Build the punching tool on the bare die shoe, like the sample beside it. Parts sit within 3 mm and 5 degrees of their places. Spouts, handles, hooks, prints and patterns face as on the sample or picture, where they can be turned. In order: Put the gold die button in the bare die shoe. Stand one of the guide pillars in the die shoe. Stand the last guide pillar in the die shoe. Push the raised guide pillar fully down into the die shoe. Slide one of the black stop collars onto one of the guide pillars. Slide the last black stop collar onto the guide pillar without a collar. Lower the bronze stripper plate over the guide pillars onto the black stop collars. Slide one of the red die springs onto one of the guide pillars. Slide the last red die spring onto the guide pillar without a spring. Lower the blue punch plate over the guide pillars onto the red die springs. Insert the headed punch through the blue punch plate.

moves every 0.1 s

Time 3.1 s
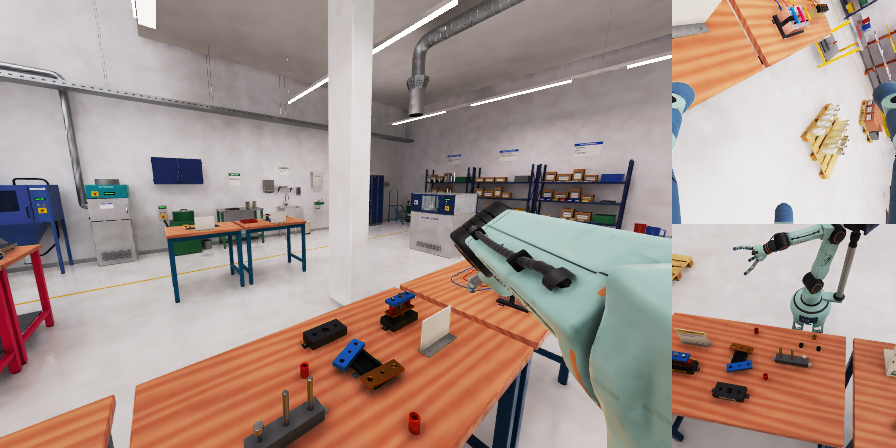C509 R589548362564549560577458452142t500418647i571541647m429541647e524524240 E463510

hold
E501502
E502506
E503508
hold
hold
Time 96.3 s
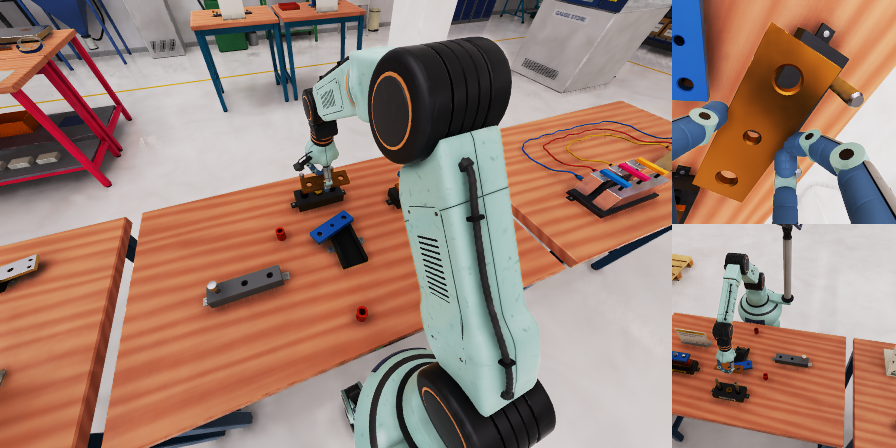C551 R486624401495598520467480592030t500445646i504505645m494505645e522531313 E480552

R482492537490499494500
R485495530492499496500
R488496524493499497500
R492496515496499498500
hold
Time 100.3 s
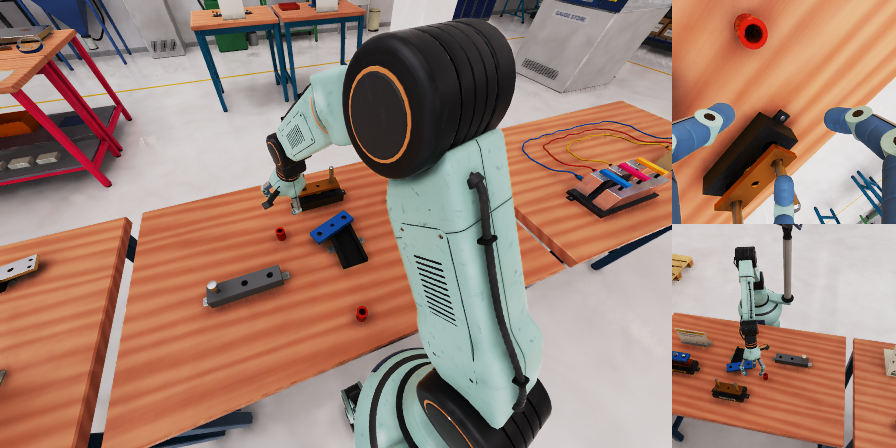C551 R461631379479592533451461578076t500449647i538522647m463522647e516523300 E480552

R483525468500495501500t500511500i496498500m504497500
R486522474498495500500t500512500i496497500m505497500
R491515482498496499500i499499500m502499500
R496509490t500509498i485492496m515492496
R499503496t500502499i498499499m502499499
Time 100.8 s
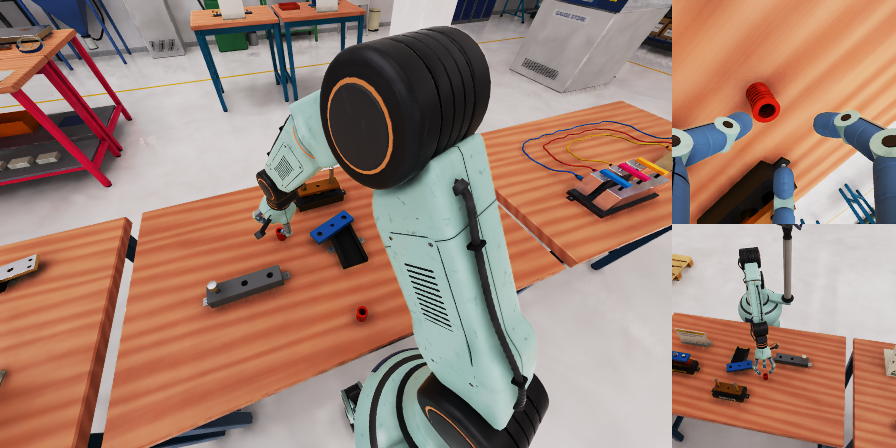C551 R454642365475592531445461573050t500465647i528516646m473516646e512524298 E480552

Rt500502500i500501501m499501501
Ri505503502m494503502
hold
R500506501499500499500
R500515500497500498500
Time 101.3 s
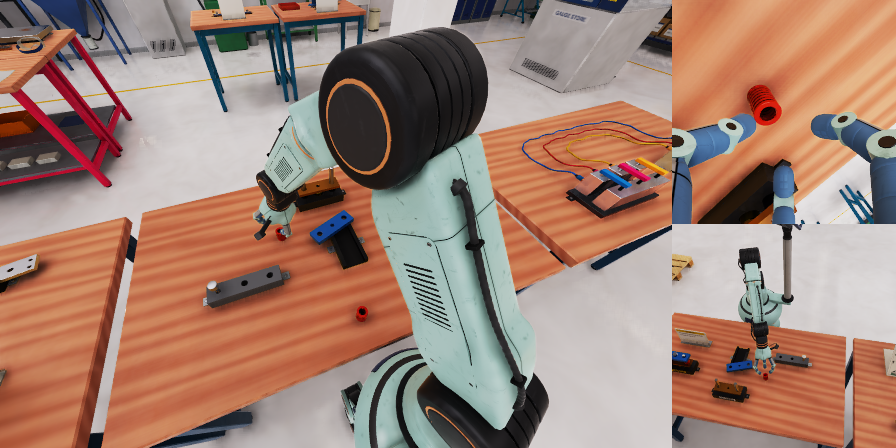C551 R454643365476592530444461574050t500467647i528516647m472516647e511524299 E480552

R499523500497500498500
R499527500497500497500
R500524500497500498500
R500519500498500499500t500502500i498498500m503499500
R500511500t500512500i489494500m511494500
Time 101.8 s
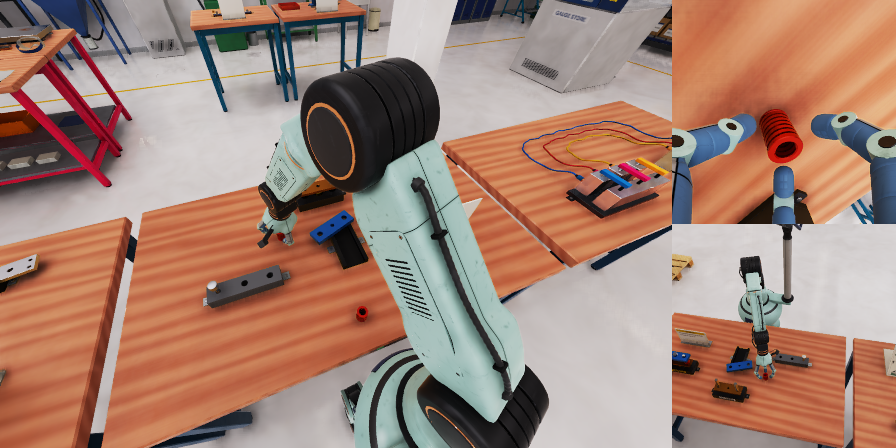C551 R454656364479595525443468576049t500467647i528516647m472516647e506531305 E480552

R500505500t500512500
Rt500512500i489494500m511494500
Rt500503499i496497498m505497498
R500500500t500507497i490494495m510494495
Rt500512494i484491491m516490491
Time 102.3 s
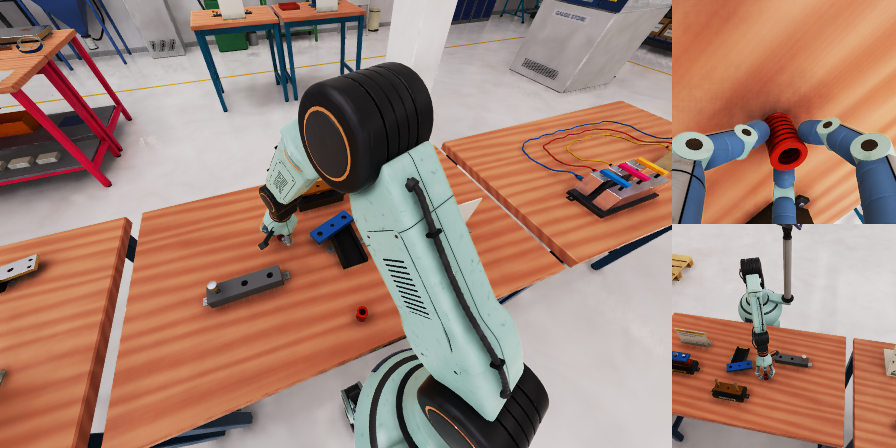C551 R454657364479595525443468576026t500479647i518510646m482510647e506532306 E480552

Rt500514493i482491490m518490490
Ri483491491
Rt500513494i483490490
R500498500i483489490m518491490
R500494500m519491490
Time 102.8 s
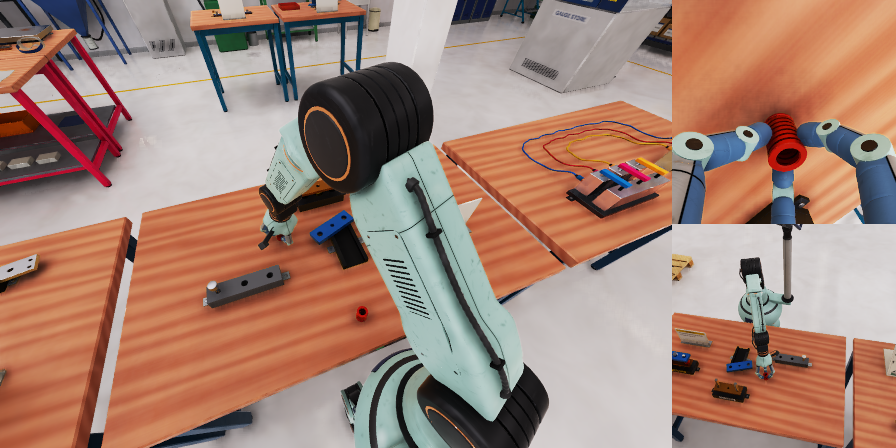C551 R454657364479595525443468576023t500480645i517510646m482509646e506532306 E480552

R500489500t500513494i482489490
R500484500t500514494
R500480500
R500478500
R500482500
